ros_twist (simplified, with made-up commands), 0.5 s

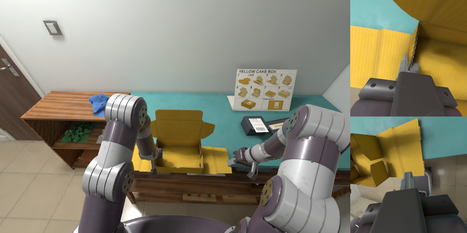R 399 -260 871, 22 40 -89, -1 -91 -42, 0. L 469 123 821, 49 -1 -87, -1 -100 0, 7. Base. Camera 23 2 1542, 72 2 -69, 3 -100 0

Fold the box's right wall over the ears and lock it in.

right_twist: {linear: {x: -0.017, y: -0.085, z: -0.140}, angular: {x: 0.00, y: 0.00, z: 0.01}}
right_gripper: {position: 0.000}
left_twist: {linear: {x: 0.000, y: -0.001, z: 0.000}, angular: {x: 0.00, y: 0.00, z: 0.00}}
left_gripper: {position: 0.000}
cmd_vel: {linear: {x: 0.000, y: 0.000}, angular: {z: 0.000}}
